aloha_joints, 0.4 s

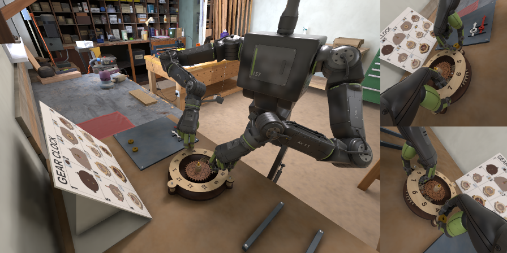R joints 73 49 -92 119 43 -59 56, 453 -117 910, 0 0 -100, 90 43 0, 15, tips 16 33 123, 23 60 125, 6 66 124, -10 43 56, -22 42 51. L joints 37 27 -45 107 46 -73 1, 466 46 895, 2 -1 -100, -63 78 -2, 26, tips 15 -27 124, 23 -67 125, 6 -68 125, -10 -43 56, -22 -42 51. Torso joints 459. Base. Camera 886 252 1362, -63 -55 -54, -67 75 2
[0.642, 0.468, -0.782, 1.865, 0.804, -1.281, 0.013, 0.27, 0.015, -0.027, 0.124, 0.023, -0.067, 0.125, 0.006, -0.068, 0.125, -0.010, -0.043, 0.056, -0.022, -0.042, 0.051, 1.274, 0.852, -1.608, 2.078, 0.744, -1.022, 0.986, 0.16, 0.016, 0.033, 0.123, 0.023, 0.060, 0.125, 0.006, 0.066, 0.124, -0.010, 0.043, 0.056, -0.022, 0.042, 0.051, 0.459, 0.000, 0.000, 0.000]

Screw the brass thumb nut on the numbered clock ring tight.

[0.640, 0.469, -0.782, 1.865, 0.804, -1.278, 0.011, 0.11, 0.015, -0.043, 0.120, 0.023, -0.059, 0.123, 0.006, -0.060, 0.123, -0.010, -0.043, 0.056, -0.022, -0.042, 0.051, 1.167, 0.595, -1.500, 2.044, 0.568, -1.721, 1.749, 0.00, 0.017, 0.043, 0.120, 0.022, 0.053, 0.123, 0.006, 0.059, 0.122, -0.010, 0.043, 0.056, -0.021, 0.041, 0.051, 0.459, 0.000, 0.000, 0.000]
